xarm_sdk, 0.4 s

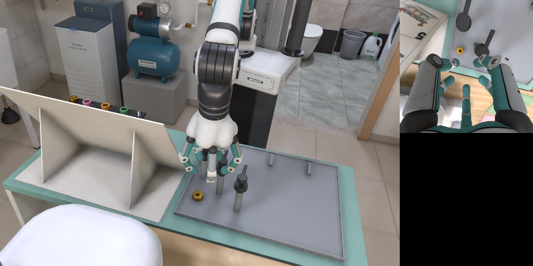R 647 216 147, -6 -2 -100, 39 92 -4, 54, tips 0 -35 147, 34 -11 147, 21 28 147, -21 29 146, -33 -11 147. Base. Camera 1134 447 634, -71 -38 -60, -50 86 5
arm.set_servo_cartesian([646.9, 215.7, 147.2, -177.6, -2.8, 157.0])
arm.set_gripper_position(293)
arm.move_thumb(0.0, -35.0, 146.6)
arm.move_index(33.5, -10.7, 146.8)
arm.move_middle(20.6, 28.4, 146.7)
arm.move_ring(-20.9, 28.8, 146.4)
arm.move_little(-33.4, -10.5, 146.8)
base.move(0.0, 0.0, 0.0)

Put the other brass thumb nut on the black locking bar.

arm.set_servo_cartesian([662.2, 207.2, 107.5, -175.9, -5.4, 161.4])
arm.set_gripper_position(292)
arm.move_thumb(0.0, -34.9, 146.7)
arm.move_index(33.4, -10.8, 146.8)
arm.move_middle(21.3, 28.5, 146.8)
arm.move_ring(-20.9, 28.9, 146.4)
arm.move_little(-33.5, -10.5, 146.8)
